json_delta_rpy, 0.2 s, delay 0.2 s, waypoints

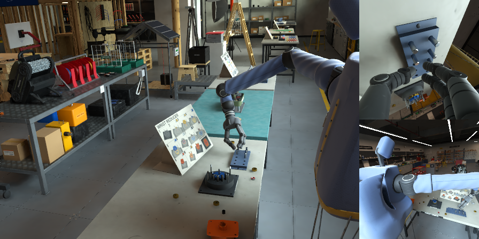R 556 -621 72, -30 57 -76, -91 7 42, 13, tips 0 -18 177, 15 17 178, -15 17 178. Base. Camera 282 1134 871, 31 -89 -33, -95 -31 -5

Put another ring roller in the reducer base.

{"arm": {"position": {"x": 1.0, "y": 0.3, "z": -3.9}, "rotation": {"roll": -0.4, "pitch": -0.2, "yaw": 0.0}, "grip": 0.09, "thumb": {"thumb_x": 0.0, "thumb_y": -0.1, "thumb_z": 0.0}, "index": {"index_x": 0.0, "index_y": -0.7, "index_z": 0.1}, "middle": {"middle_x": 0.0, "middle_y": 0.3, "middle_z": 0.1}}, "base": {"forward": -0.1, "left": 0.0, "turn_left": 0.0}}
